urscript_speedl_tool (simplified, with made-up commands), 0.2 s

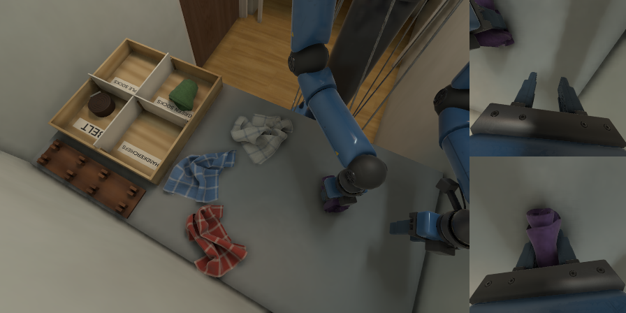R 262 713 156, 0 100 0, 99 0 11, 30. L 389 616 43, -10 99 4, 95 10 -30, 41. Base. Camera 731, -4 93 37, 100 4 0

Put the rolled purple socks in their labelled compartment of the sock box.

right: speedl(in_tool([0.004, -0.002, -0.023, 0.00, 0.01, 0.00]), a=5)
right: rq_move(183)
left: speedl(in_tool([0.000, 0.000, 0.000, 0.00, 0.00, 0.00]), a=5)
left: rq_move(145)
set_base([0.000, 0.000, 0.00])
